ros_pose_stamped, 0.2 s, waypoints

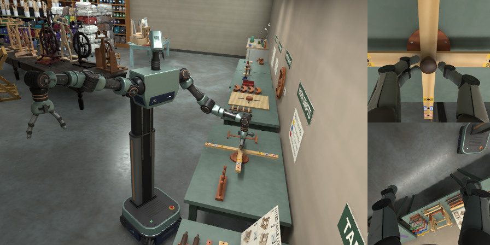R 262 -811 596, 0 0 -100, 0 100 0, 126, tips 0 -75 146, 12 74 147, -12 74 147. L 522 496 117, 0 0 -100, 45 -89 0, 36, tips 0 27 145, 12 -26 147, -12 -26 147. Base. Camera 1415 -1146 1170, -62 66 -43, 71 70 5
right_pose: {position: {x: 0.2619, y: -0.8111, z: 0.5956}, orientation: {x: 0.000, y: -1.000, z: 0.000, w: 0.001}}
right_gripper: {position: 0.1261}
right_thumb: {thumb_x: 0.0000, thumb_y: -0.0749, thumb_z: 0.1456}
right_index: {index_x: 0.0115, index_y: 0.0736, index_z: 0.1467}
right_middle: {middle_x: -0.0115, middle_y: 0.0736, middle_z: 0.1467}
left_pose: {position: {x: 0.5225, y: 0.4961, z: 0.1166}, orientation: {x: -0.973, y: -0.231, z: 0.001, w: 0.002}}
left_gripper: {position: 0.0363}
left_thumb: {thumb_x: 0.0000, thumb_y: 0.0272, thumb_z: 0.1450}
left_index: {index_x: 0.0115, index_y: -0.0262, index_z: 0.1466}
left_middle: {middle_x: -0.0115, middle_y: -0.0262, middle_z: 0.1466}
base: {forward: 0.0000, left: 0.0000, turn_left: 0.000}

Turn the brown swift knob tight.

right_pose: {position: {x: 0.2617, y: -0.8115, z: 0.5953}, orientation: {x: 0.000, y: -1.000, z: 0.000, w: 0.000}}
left_pose: {position: {x: 0.5217, y: 0.4965, z: 0.1166}, orientation: {x: -0.852, y: -0.523, z: 0.000, w: 0.000}}
left_gripper: {position: 0.0239}
left_thumb: {thumb_x: 0.0000, thumb_y: 0.0210, thumb_z: 0.1460}
left_index: {index_x: 0.0115, index_y: -0.0185, index_z: 0.1466}
left_middle: {middle_x: -0.0115, middle_y: -0.0186, middle_z: 0.1466}
base: {forward: 0.0005, left: 0.0000, turn_left: 0.000}
